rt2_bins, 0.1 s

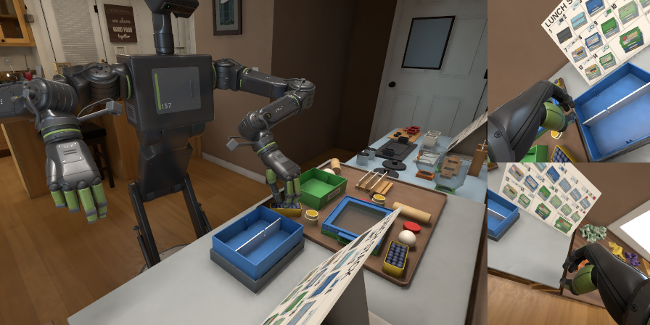R 442 -345 219, -7 0 -100, 100 1 -7, 17, tips 15 31 125, 24 63 125, 6 63 125, -10 41 66, -21 39 60. L 537 80 129, 12 3 -99, -98 -15 -12, 7, tips 16 -38 123, 23 -59 125, 6 -59 124, -10 -40 64, -21 -39 58. Base. Camera 964 -377 512, -73 55 -40, 60 80 0

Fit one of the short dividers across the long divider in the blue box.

0 128 128 128 128 128 128 210 128 128 128 128 128 128 128 128 128 128 128 128 128 128 128 127 146 129 128 128 128 243 127 142 133 129 122 130 129 121 131 128 128 131 127 128 130 128 128 128
